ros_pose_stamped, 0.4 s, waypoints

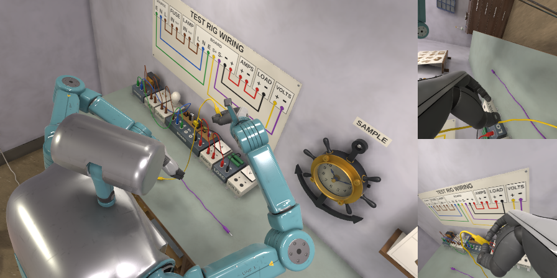R 476 68 470, -14 82 -56, 98 6 -16, 1, tips 18 34 106, 19 56 108, 7 45 64. L 416 155 139, 56 1 -83, -1 100 0, 16, tips 15 -25 125, 15 -69 126, 6 -44 74. Base. Camera -79 -393 1136, 52 44 -73, 75 -65 13
right_pose: {position: {x: 0.4758, y: 0.0679, z: 0.4696}, orientation: {x: -0.631, y: -0.618, z: -0.265, w: 0.387}}
right_gripper: {position: 0.0012}
right_thumb: {thumb_x: 0.0180, thumb_y: 0.0343, thumb_z: 0.1061}
right_index: {index_x: 0.0190, index_y: 0.0560, index_z: 0.1082}
right_middle: {middle_x: 0.0066, middle_y: 0.0450, middle_z: 0.0641}
left_pose: {position: {x: 0.4158, y: 0.1549, z: 0.1390}, orientation: {x: -0.006, y: 0.956, z: 0.002, w: 0.292}}
left_gripper: {position: 0.0162}
left_thumb: {thumb_x: 0.0150, thumb_y: -0.0251, thumb_z: 0.1245}
left_index: {index_x: 0.0151, index_y: -0.0687, index_z: 0.1256}
left_middle: {middle_x: 0.0064, middle_y: -0.0439, middle_z: 0.0737}
base: {forward: 0.0000, left: 0.0000, turn_left: 0.000}

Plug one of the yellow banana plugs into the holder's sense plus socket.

right_pose: {position: {x: 0.4889, y: 0.0995, z: 0.5319}, orientation: {x: -0.642, y: -0.580, z: -0.292, w: 0.407}}
right_gripper: {position: 0.0005}
right_thumb: {thumb_x: 0.0183, thumb_y: 0.0375, thumb_z: 0.1047}
right_index: {index_x: 0.0188, index_y: 0.0529, index_z: 0.1056}
right_middle: {middle_x: 0.0066, middle_y: 0.0450, middle_z: 0.0640}
left_pose: {position: {x: 0.4159, y: 0.1546, z: 0.1388}, orientation: {x: -0.006, y: 0.956, z: 0.001, w: 0.292}}
left_gripper: {position: 0.0161}
left_thumb: {thumb_x: 0.0153, thumb_y: -0.0245, thumb_z: 0.1248}
left_index: {index_x: 0.0149, index_y: -0.0682, index_z: 0.1252}
left_middle: {middle_x: 0.0064, middle_y: -0.0441, middle_z: 0.0731}
